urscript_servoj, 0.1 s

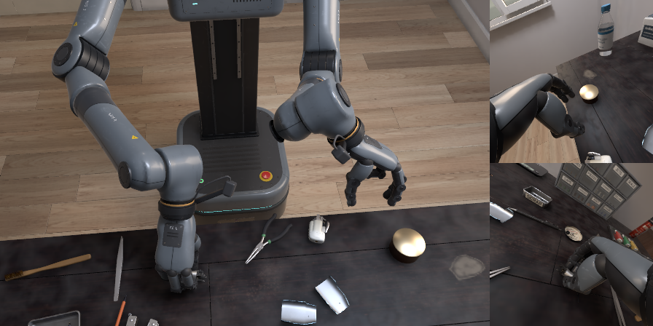R joints 57 33 -40 64 -147 68 -129, 729 -115 17, 3 7 -100, 96 -27 1, 13, tips 17 30 123, 25 61 125, 6 59 124, -13 41 67. L joints 42 4 -11 82 -28 -115 103, 648 235 108, 31 -2 -95, 4 -100 3, 58, tips 17 -10 124, 27 -84 125, 6 -84 125, -13 -40 67. Torso joints 518. Camera 1082 -44 806, -61 6 -79, 9 100 0
servoj([0.9963, 0.5698, -0.6985, 1.1172, -2.5658, 1.1950, -2.2598]) # right
rq_move(219) # right
set_thumb([0.017, 0.030, 0.123]) # right
set_index([0.025, 0.061, 0.125]) # right
set_middle([0.006, 0.059, 0.124]) # right
set_ring([-0.013, 0.041, 0.067]) # right
servoj([0.7252, 0.0674, -0.1846, 1.4309, -0.4827, -2.0078, 1.7983]) # left
rq_move(101) # left
set_thumb([0.017, -0.010, 0.124]) # left
set_index([0.027, -0.084, 0.125]) # left
set_middle([0.006, -0.084, 0.125]) # left
set_ring([-0.013, -0.040, 0.067]) # left
set_torso([0.518])

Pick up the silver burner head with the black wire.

servoj([0.9958, 0.5689, -0.6985, 1.1151, -2.5651, 1.1939, -2.2601]) # right
rq_move(255) # right
set_thumb([0.018, 0.030, 0.123]) # right
set_index([0.025, 0.060, 0.125]) # right
set_middle([0.006, 0.059, 0.125]) # right
set_ring([-0.013, 0.040, 0.066]) # right
servoj([0.7257, 0.0674, -0.1845, 1.4298, -0.4824, -2.0075, 1.7985]) # left
set_thumb([0.017, -0.009, 0.124]) # left
